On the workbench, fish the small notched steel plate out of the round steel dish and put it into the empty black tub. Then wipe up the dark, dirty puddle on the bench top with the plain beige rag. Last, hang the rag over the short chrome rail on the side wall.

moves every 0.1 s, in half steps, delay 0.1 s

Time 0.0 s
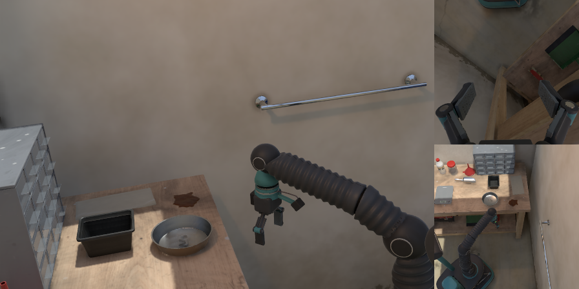C522 R520686536500600500444500417096e596664488

hold
R500496500
R500484500e500484500
R500468500e500466500
R500452500e500456500
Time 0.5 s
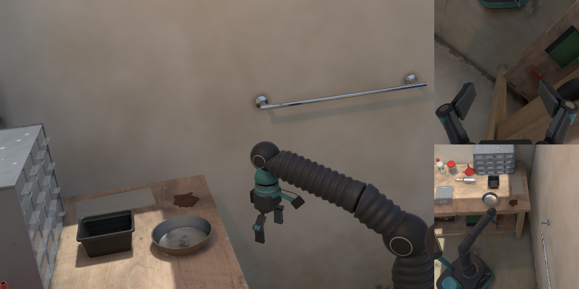C522 R520681536500600500444500417096e596661488

R500444500e495456503
R500448500e498458502
R500458500e500458500
R500462500e502458500
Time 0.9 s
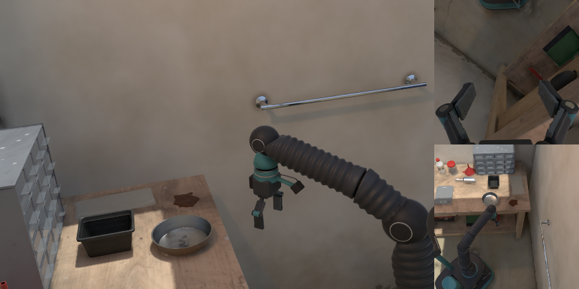C522 R520671536500600500444500417096e595651488

R500460500e500458500
R500460500e500458500
R500464500e502458498
R500478500e505462497
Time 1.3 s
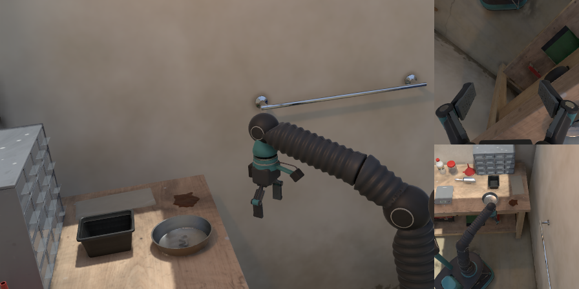C522 R520663536500600500444500417096e595642488

R500492500
hold
hold
hold
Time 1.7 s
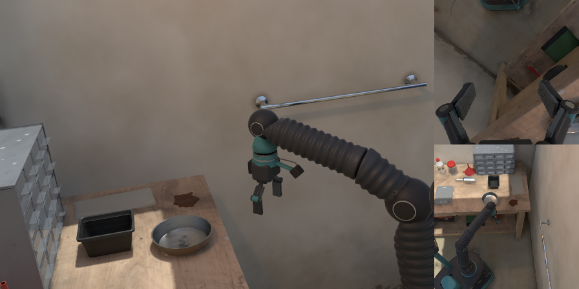C522 R520662536500600500444500417096e596640488

hold
R483488493483526503495
R466476487467554507489
R457472487460564508500
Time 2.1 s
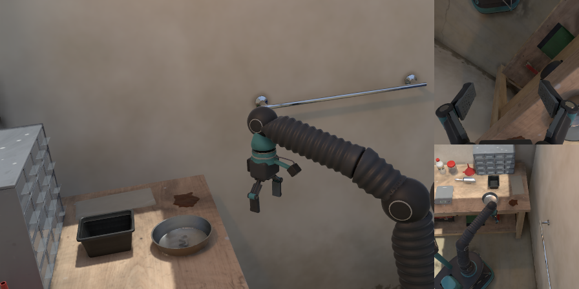C522 R515659534495599486426487434096e592641491

R458470485460564508484
R456472485460564508500
R456472485460564508494
R456474485458564508500
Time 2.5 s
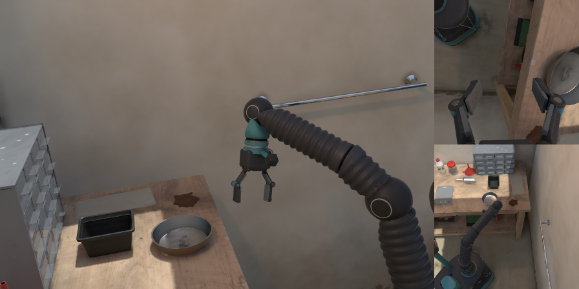C522 R507654531480592467408471475074e587643497

R452478484458564510495
R448484486460566510500
R446486483460564508496
R444492483460562508500
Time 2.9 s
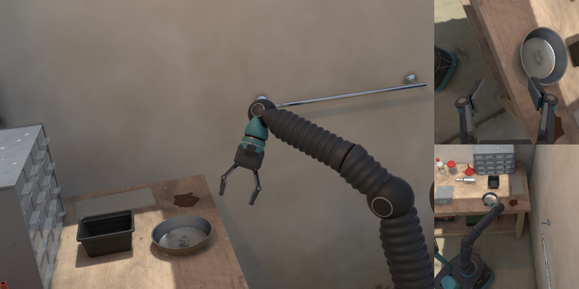C522 R495650527454577455412467535065e590642496

R442498483462562510497
R438504482464562509500
R436508482464562509496
R434514482462562508500
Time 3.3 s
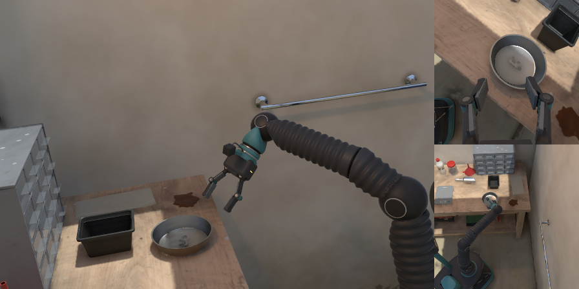C522 R481652523431562462439479576057e595640490

R434514482464562509496
R432516481464562509500
R440514483466558509500
R463510490479536507500
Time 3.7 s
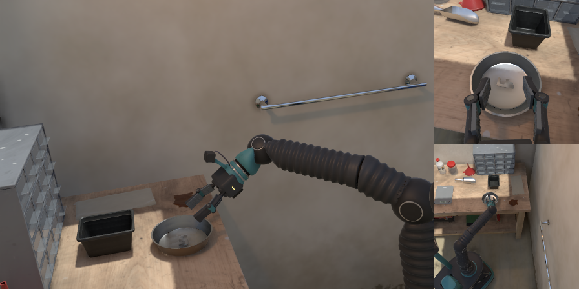C522 R469655520417552478473497596053e600639485

hold
R500500500
R500500500500502500500
hold
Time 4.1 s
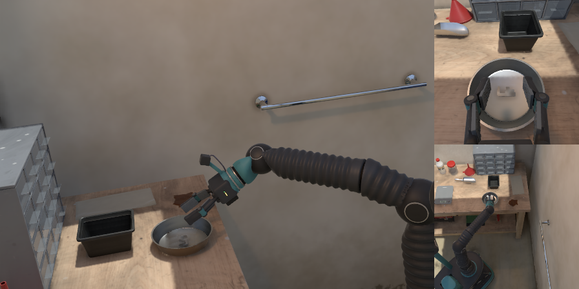C522 R467655519415550482479500598053e600639484

hold
R492520497
R485542494500502500500
R485548494
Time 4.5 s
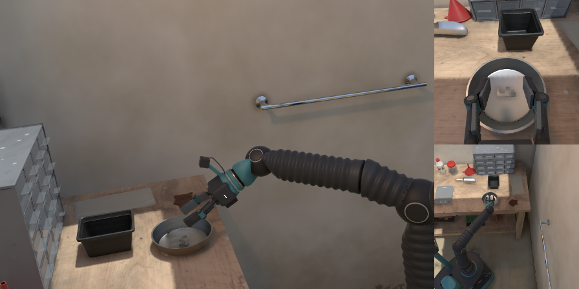C522 R465661518415550482480500598053e600639484

R491542495502502500500
R496538497
R498532500
R500518500
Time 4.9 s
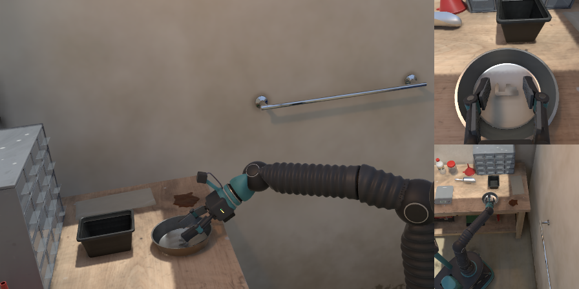C522 R464668518415550483481500598053e600639484

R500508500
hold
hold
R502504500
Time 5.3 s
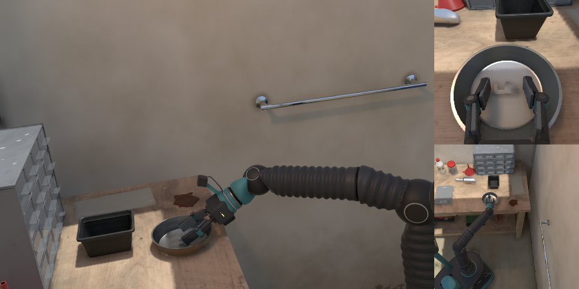C522 R464669518415550483481500598053e600639484

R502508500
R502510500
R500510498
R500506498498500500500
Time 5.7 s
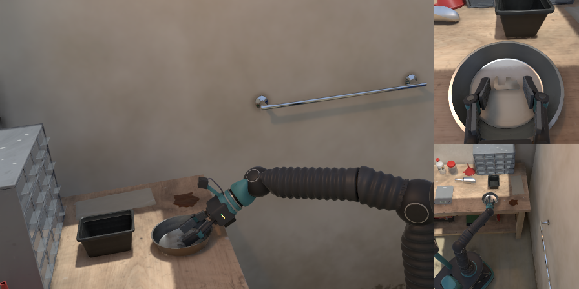C522 R465670518415550483481500598053e600639484

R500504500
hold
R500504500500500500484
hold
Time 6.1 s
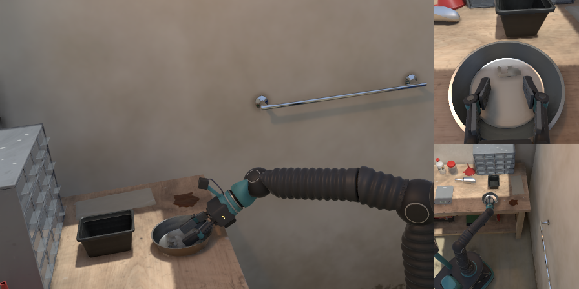C522 R465670518415550483481500598053e600639484

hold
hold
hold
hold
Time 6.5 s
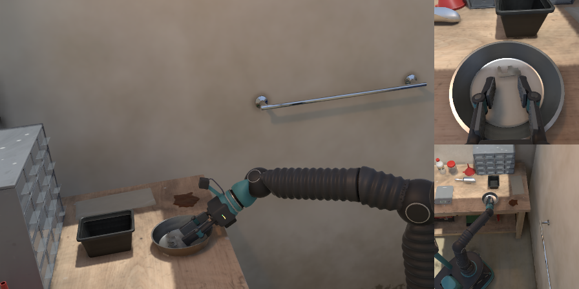C522 R465670518415549483481500598037e600639484

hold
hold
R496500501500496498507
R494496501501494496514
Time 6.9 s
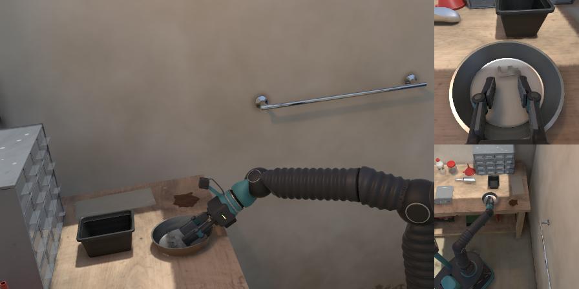C522 R465670518415550482480500598037e600639484

R494492501501492496500
R496488501500492498516
R488492500500492498500
R480494501500492498500
